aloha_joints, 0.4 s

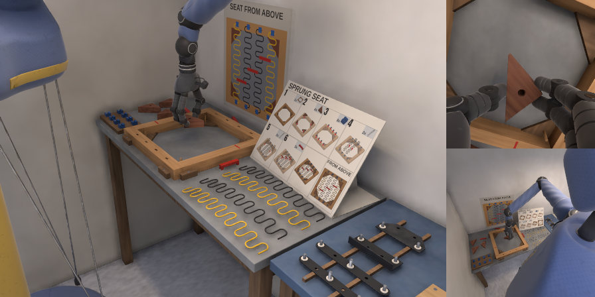R joints 94 42 -129 119 -56 -14 -13, 587 -244 108, 1 0 -100, -100 9 -1, 36, tips 0 -30 176, 15 30 178, -15 28 178. Torso joints 891. Base. Camera -541 -1128 696, 75 49 -45, 55 -84 0
[1.644, 0.737, -2.246, 2.076, -0.979, -0.252, -0.229, 0.24, 0.000, -0.030, 0.176, 0.015, 0.030, 0.178, -0.015, 0.028, 0.178, 0.891, 0.000, 0.000, 0.000]

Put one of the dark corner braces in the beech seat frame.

[1.661, 0.893, -2.337, 2.261, -0.967, -0.379, -0.567, 0.14, 0.000, -0.020, 0.174, 0.015, 0.022, 0.176, -0.015, 0.021, 0.176, 0.887, 0.000, 0.000, 0.000]
